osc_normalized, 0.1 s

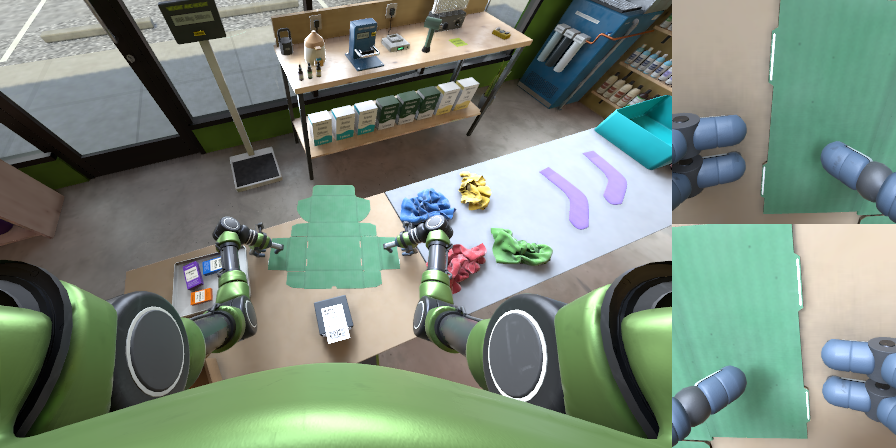R 485 -259 816, 0 14 -99, 0 -99 -14, 40, tips 0 -29 130, 12 28 131, -12 28 131. L 478 281 816, 0 -14 -99, 1 -99 14, 40, tips 0 29 130, 12 -28 131, -12 -28 131. Base. Head 0 60. Camera 100 0 1735, 50 0 -87, 0 -100 0

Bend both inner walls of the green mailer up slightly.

[0.001, 0.007, -0.021, 0.014, 0.001, 0.014, 0.37, 0.000, 0.000, 0.000, 0.000, 0.000, 0.000, 0.000, 0.000, 0.000, 0.000, -0.012, -0.023, 0.000, 0.000, 0.000, 0.37, 0.000, 0.000, 0.000, 0.000, 0.000, 0.000, 0.000, 0.000, 0.000, 0.000, 0.000, 0.000, 0.000, 0.000]
